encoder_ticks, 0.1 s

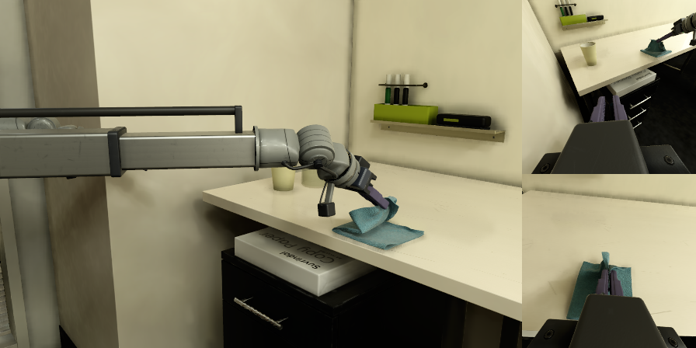R joints 34 199 199 38 -46 -49, 904 -627 810, 82 -2 -57, -2 -100 0, 3. L joints -27 15 15 0 -24 0, 628 -125 849, 81 -41 -41, -45 -89 0, 14. Torso joints 457. Camera 149 -1140 1068, 63 74 -22, 76 -65 0
2440,199,199,2484,1520,1490,3,1741,15,15,2049,1775,2049,14,457

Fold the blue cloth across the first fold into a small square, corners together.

2440,199,199,2482,1519,1492,6,1741,15,15,2049,1773,2049,14,469
